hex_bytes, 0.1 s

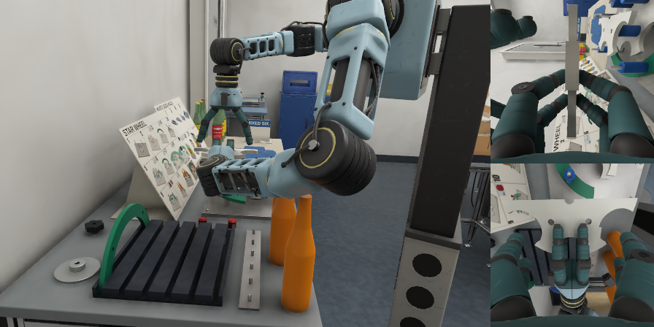R -46 197 899, 0 100 0, 100 0 -6, 112, tips 19 -66 131, 19 66 132, -19 66 131, -19 -66 131. L -48 245 912, 4 3 100, 0 100 -3, 3, tips 18 10 130, 19 -10 131, -19 -10 130, -19 10 131. Base. Camera 426, 1 29 96, 100 -4 0

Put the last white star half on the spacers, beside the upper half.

800800800800800800000800800800800800800800800800800800800800800800800800800FFF800800800800800800800800800800800800800800800
